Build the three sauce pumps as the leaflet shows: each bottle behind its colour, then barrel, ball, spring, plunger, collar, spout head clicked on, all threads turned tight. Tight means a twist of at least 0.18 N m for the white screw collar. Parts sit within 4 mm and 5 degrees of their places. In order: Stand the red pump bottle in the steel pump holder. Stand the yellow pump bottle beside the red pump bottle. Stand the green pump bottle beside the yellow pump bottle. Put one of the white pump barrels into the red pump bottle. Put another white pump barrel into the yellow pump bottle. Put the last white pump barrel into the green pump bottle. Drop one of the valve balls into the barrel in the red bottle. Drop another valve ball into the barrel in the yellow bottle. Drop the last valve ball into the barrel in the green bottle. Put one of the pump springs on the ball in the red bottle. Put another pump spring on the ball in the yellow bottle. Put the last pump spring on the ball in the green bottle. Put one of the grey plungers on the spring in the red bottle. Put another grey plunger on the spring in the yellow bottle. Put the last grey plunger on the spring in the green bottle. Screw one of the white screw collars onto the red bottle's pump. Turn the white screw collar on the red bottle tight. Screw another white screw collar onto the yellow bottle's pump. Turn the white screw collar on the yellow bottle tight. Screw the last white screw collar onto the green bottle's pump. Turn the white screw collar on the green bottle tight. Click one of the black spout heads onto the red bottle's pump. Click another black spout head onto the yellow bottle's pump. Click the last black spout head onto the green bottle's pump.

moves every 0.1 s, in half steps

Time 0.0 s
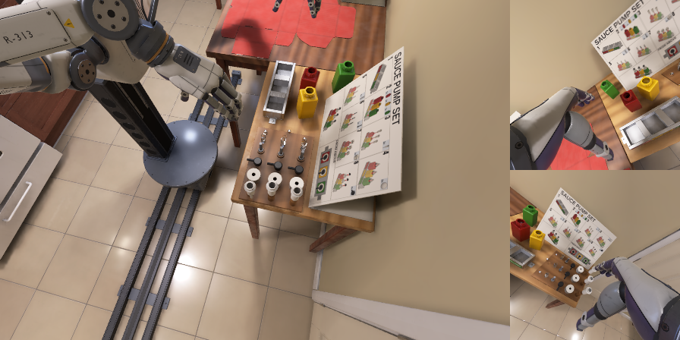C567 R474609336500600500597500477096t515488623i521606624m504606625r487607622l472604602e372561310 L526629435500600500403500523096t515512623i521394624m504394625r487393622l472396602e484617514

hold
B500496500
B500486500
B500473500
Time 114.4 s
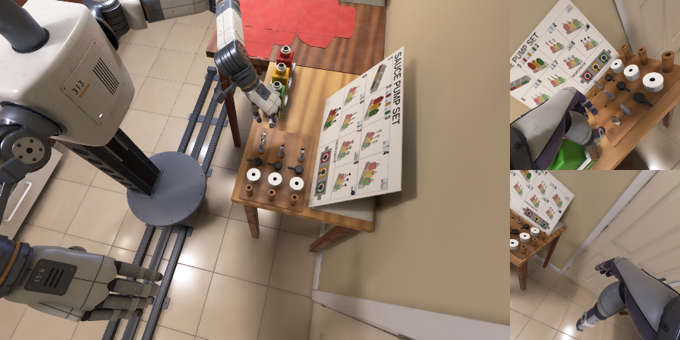C567 R443609253500600500597500477096t515488623i521606624m504606625r487607622l472604602e343586241 L503670364500600501412500548015t515474625i515432625m506457574r490460566l479461559e470630457

L493542474
L499524494
L499508502499500502500
L499500502
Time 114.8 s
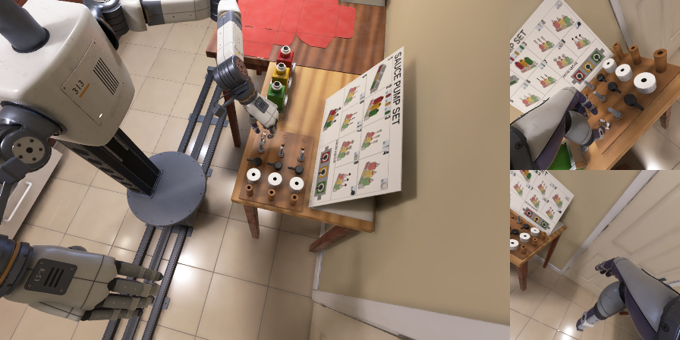C567 R443609253500600500597500477096t515488623i521606624m504606625r487607622l472604602e343586241 L501678359500600500412500548015t515474625i515432625m506457574r490460566l479461559e470633454

hold
hold
hold
hold
L500508500
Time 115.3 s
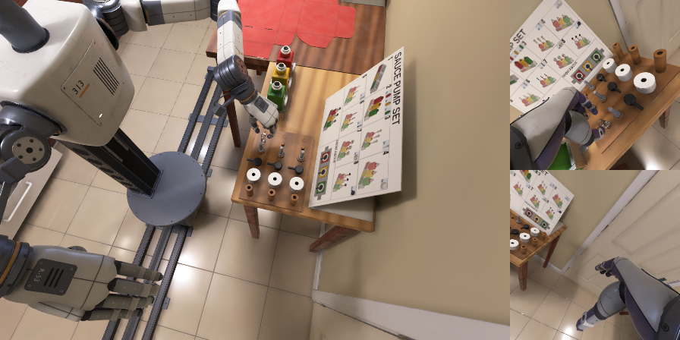C567 R443609253500600500597500477096t515488623i521606624m504606625r487607622l472604602e343587241 L501677359500600500412500548015t515474625i515432625m506457574r490460566l479461559e470633454

L498518499
L498524499
L500522500
L500514500
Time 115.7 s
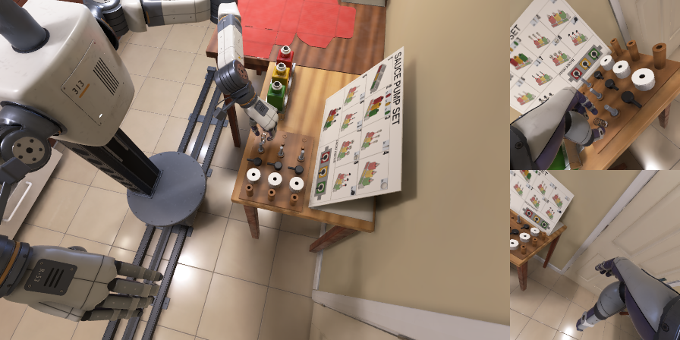C567 R443609253500600500597500477096t515488623i521606624m504606625r487607622l472604602e343587241 L501682359499600500412499548015t515474625i515432625m506457574r490460566l479461559e470635454

hold
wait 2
Lt500494500i500505500
L500502500
Lt500494500i500505500
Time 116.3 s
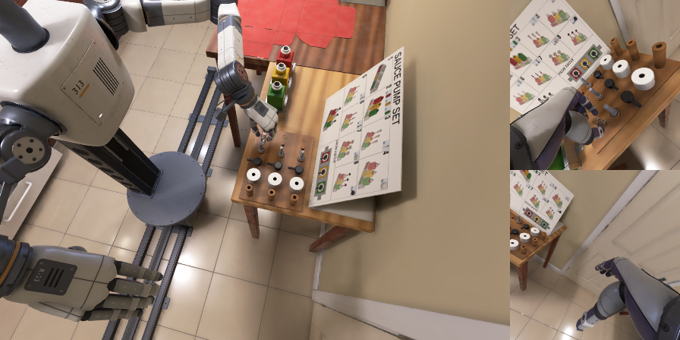C567 R443609253500600500597500477096t515488623i521606624m504606625r487607622l472604602e343587241 L501682359500600500412500548010t515470625i515435626m506457574r490460566l479461559e470636454

Lt500498500i500503500
Lt501495499i501505499m500500499r500500499l500500499
Lt500498500i500503500m500500501r499500500l501500500
Lt500495499i500504499m500500499
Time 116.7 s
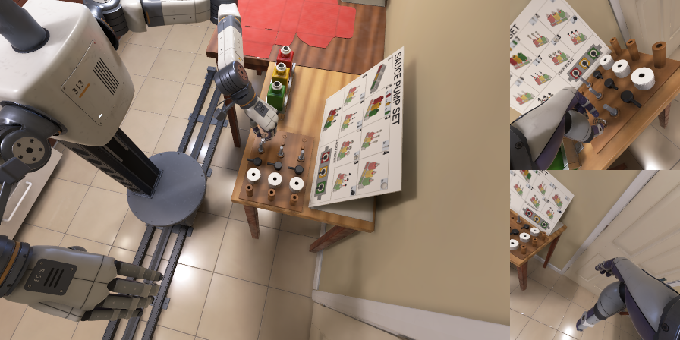C567 R443609253500600500597500477096t515488623i521606624m504606625r487607622l472604602e343587241 L501682359500600500412500548004t515467625i516438625m506457574r490460565l479461559e470636454

Lt500494498i501505498m500500497r500500498l500499498
Lt500493498i501507498r500500497l500500497
L500498500m500500497
L500486500m500500497r500500497l501500498e502486501
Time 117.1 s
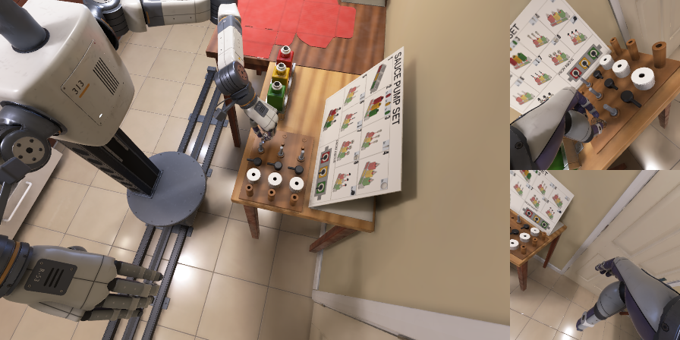C567 R443609253500600500597500477096t515488623i521606624m504606625r487607622l472604602e343587241 L501682359500600500412500548002t515465624i516440625m506457571r490460563l479461557e470636454

L502470501499500497500t501496499i501503499m500500497l501499498
L501444506497500493500t500504501i499497501m500501503r500500502l500500503
L500424514495500490500r500501503l500500503
L508418539493500486500
